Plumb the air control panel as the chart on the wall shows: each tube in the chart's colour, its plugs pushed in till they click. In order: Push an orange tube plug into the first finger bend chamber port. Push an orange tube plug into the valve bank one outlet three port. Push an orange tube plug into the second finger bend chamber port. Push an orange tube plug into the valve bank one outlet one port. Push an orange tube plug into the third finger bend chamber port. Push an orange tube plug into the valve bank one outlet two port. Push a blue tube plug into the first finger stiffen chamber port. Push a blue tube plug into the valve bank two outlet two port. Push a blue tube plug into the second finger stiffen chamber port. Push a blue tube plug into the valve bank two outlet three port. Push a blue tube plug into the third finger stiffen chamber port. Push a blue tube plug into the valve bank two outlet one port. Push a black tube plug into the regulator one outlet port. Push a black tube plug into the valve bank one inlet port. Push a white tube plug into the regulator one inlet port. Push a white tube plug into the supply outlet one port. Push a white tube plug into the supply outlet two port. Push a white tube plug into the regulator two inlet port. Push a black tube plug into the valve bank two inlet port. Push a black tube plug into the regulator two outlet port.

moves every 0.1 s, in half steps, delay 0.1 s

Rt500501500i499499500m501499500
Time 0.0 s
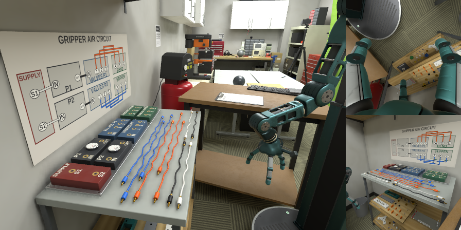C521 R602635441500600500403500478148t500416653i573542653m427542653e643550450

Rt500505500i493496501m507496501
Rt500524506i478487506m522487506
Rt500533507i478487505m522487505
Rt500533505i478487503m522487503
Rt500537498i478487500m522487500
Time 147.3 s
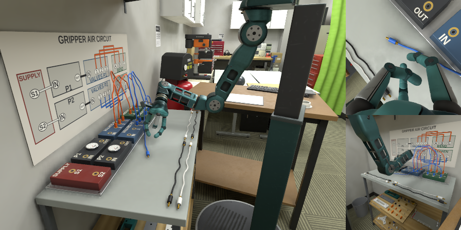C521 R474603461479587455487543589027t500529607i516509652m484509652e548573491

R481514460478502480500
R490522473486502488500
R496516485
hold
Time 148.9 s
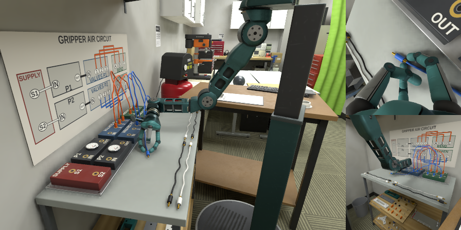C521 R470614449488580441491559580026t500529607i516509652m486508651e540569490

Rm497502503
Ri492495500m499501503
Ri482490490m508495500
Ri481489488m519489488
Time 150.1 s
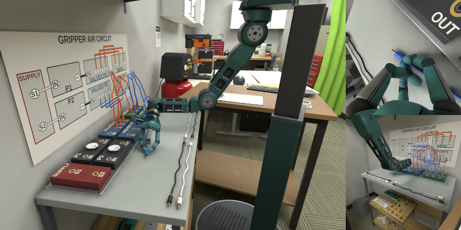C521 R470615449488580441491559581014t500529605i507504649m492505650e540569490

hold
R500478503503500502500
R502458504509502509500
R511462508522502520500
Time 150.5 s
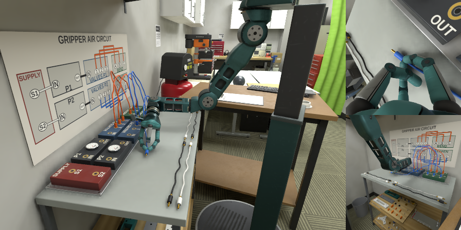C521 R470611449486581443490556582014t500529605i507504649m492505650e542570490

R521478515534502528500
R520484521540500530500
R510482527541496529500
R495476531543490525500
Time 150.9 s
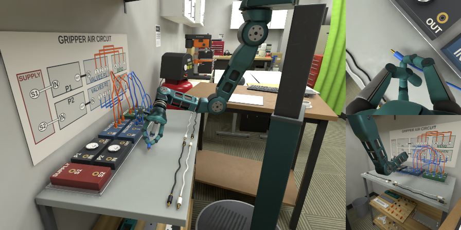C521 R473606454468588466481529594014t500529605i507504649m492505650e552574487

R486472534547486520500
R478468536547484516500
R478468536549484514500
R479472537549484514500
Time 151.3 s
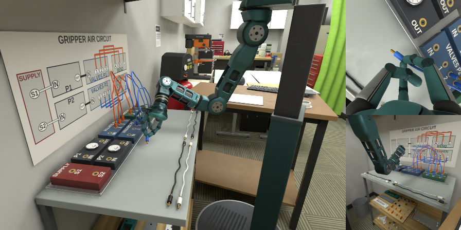C521 R469600462458590493469493595014t500529605i507504649m492505650e548573485

R482476536547486516500
R485480536546486518500
R486480534548486519500
R483482535548484519500
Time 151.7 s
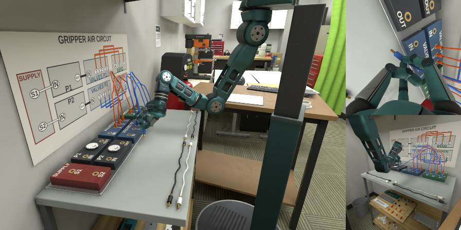C521 R465595471446582518462457582014t500529605i507504649m492505650e547572481

R480484535546484518500
R478486536546484518500
R476486537546486518500
R475490539548486519500
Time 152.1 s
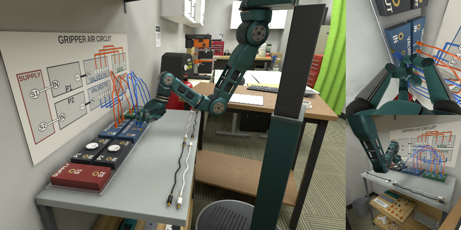C521 R460592479433565536462428558014t500529605i507504649m492505650e549573479

R474492540547486520500
R472502539543488518500
R474512538536490515500
R474520530522492510500
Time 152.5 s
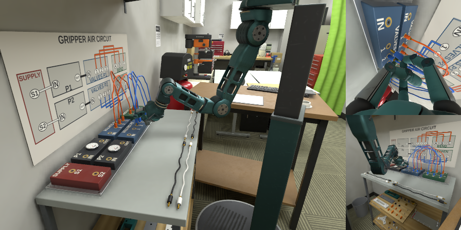C521 R454591487422543546468410530014t500529605i507504649m492505650e553575479

R477526523511496505500
R486518512
R495506504502500501500
hold
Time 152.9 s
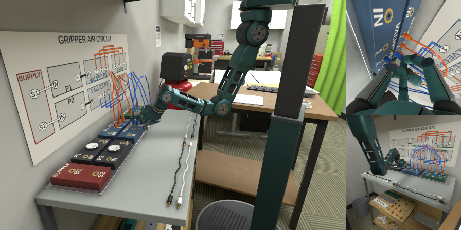C521 R450595491420538546470408524014t500529605i507504649m492505650e553575480

hold
R502506497500498493500
R503514495499496487500
R502514497500498490500
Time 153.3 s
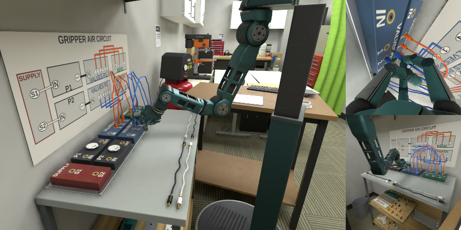C521 R451596490421541545467409524014t500529605i507504649m492505650e553575480

R501514498
R500514500
R500518500
R500522500
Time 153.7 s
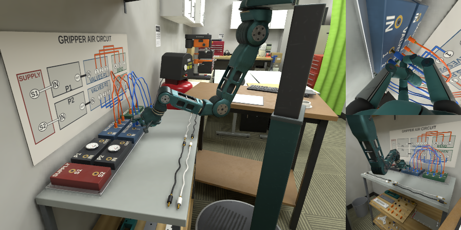C521 R451599490422543545464410524014t500529605i507504649m492505650e552574480

R503528500
R502532501
R503536500
R503538500
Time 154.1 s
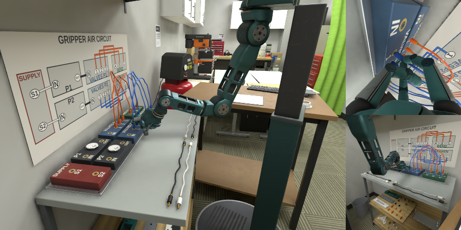C521 R451602490421541545466409523015t500529605i507504649m491505650e553574480

R502534501
R502534501
R502530501
R500510503t500500502
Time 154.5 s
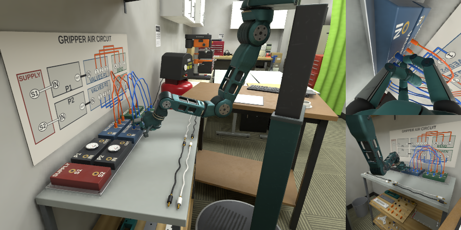C521 R451603489420540546467408523016t500529605i507504649m489506651e554575480

R500492503
R500490503t500500499
R500492503500500497500
hold
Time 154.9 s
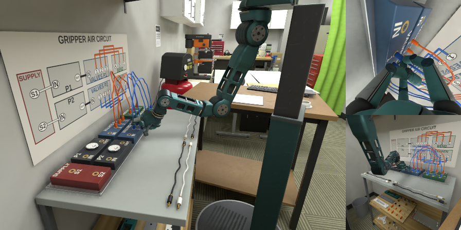C521 R450602490422544545463410523015t500529605i506504649m490506650e553575480

Rm511494494
R502496501t500500501i500500498m495503500
Ri509505499m491505499
Rt500500502
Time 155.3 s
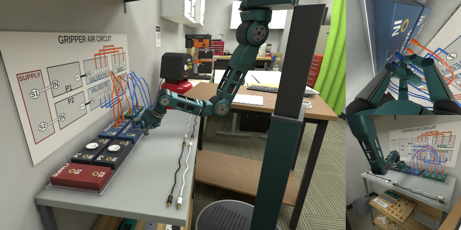C521 R451601490422543545463410523018t500529605i508504648m488507649e553574480

Ri511506501m490506500
Ri506504503m498501502
Ri502501504m501499503
Rt500500498i499499503
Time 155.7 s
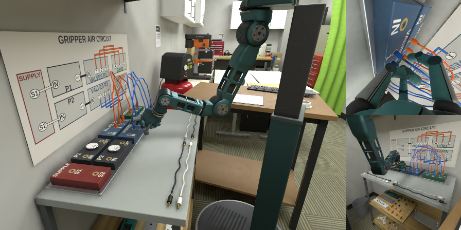C521 R451601490422543545463410523031t500529607i518510651m481511651e553574480

Rm503498501
hold
hold
R523494492502496497500t500500501
R546488486507492493500
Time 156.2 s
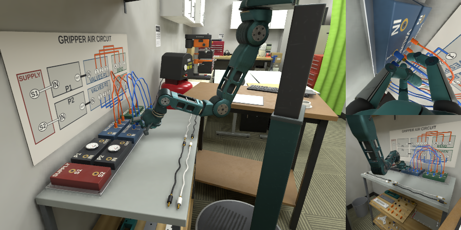C521 R451601490422544545463410523027t500529605i516509652m484509652e554575480

R562492499517482483500t500500502
R566498517526474474500
R563506532529470469500
R556510539530468467500
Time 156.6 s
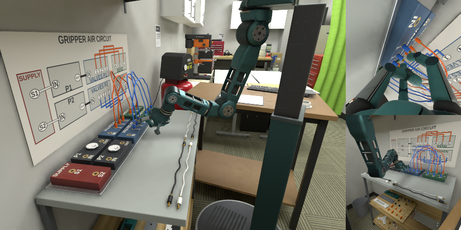C521 R462600489422548540451413508027t500529606i516509652m485509652e560577481

R552510544530468467500
R553508547529468469500
R553504547529468469500
R556504546529468469500
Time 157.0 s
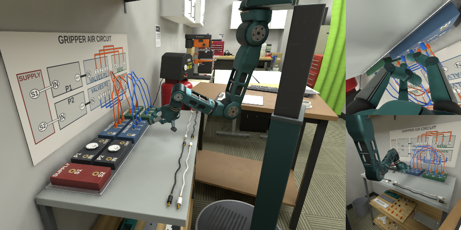C521 R476602500426559532433430473027t500529607i516509652m485509652e569579484

R554504545528468466500
R552504544527470465500
R551502543527472465500
R552502541526472462500
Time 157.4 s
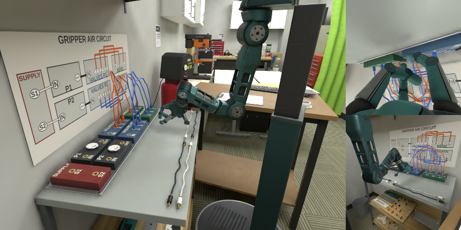C521 R487603509434570529429455446027t500529607i516509652m485509652e574579485

R550500540526472460500
R550496537524474458500
R548494533524476458500
R546494532523478457500
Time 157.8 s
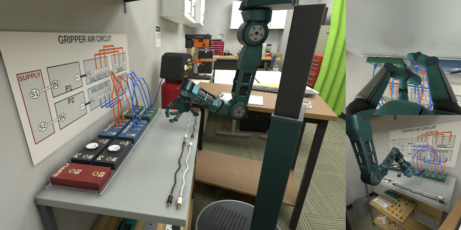C521 R497603516448580530433483428027t500529607i516509652m485509652e576580485

R547492530522480454500
R548490526522482454500
R546490522522484454500
R547490520522486452500
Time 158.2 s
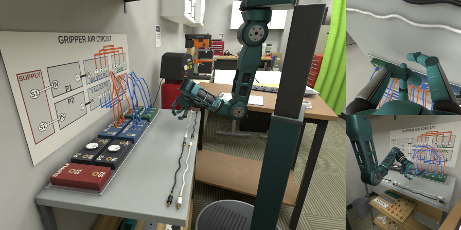C521 R509601524473588539446520418027t500529607i516509652m485509652e576580486

R546490518520488451500
R546488515519488452500
R541488511517490455500
R535488510516494460500
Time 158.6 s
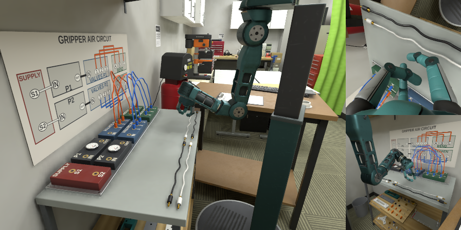C521 R520599528500587550466547418027t500529607i516509652m485509652e576580485

R525490506513496470500
R517492504509498480500
R510496502
hold
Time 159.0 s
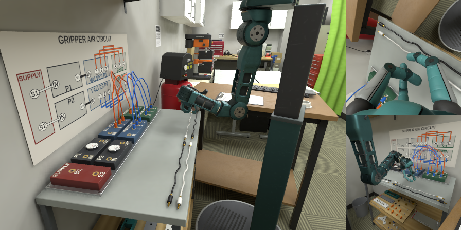C521 R525596529515581557479559422027t500529607i516509652m485509652e575580485

R500500500500500500500
hold
hold
B495500500
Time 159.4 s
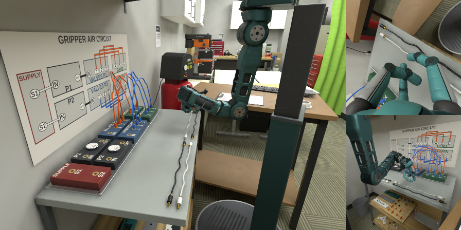C521 R525596529515581557479559422027t500529607i516509652m485509652e575580485

B485500501
B474500501
B464500502
B455500502
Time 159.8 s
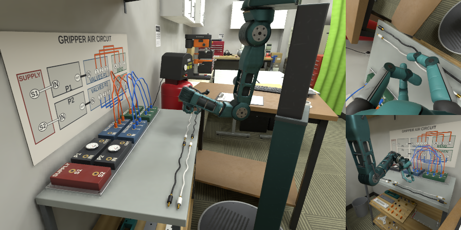C521 R529597526516581557479559422027t500529607i516509652m485509652e580580482

B447500502
B440500503
B435500503
B432500504
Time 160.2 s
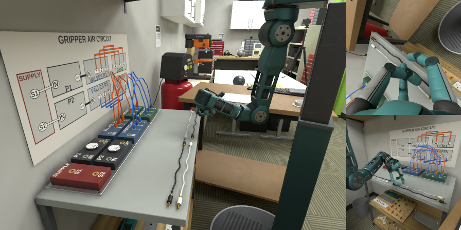C521 R547597514515581557479559422027t500529607i516509652m485509652e598580470

B431500504
B430500504
B432500503
B436500503
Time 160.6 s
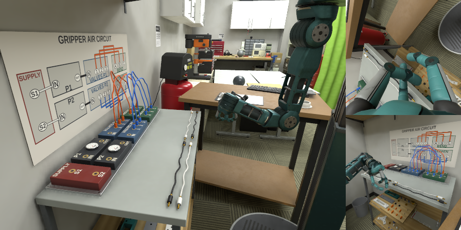C521 R571596497514581557480559422027t500529607i516509652m485509652e622580454

B441500503
B448500503
B456500502
B465500502
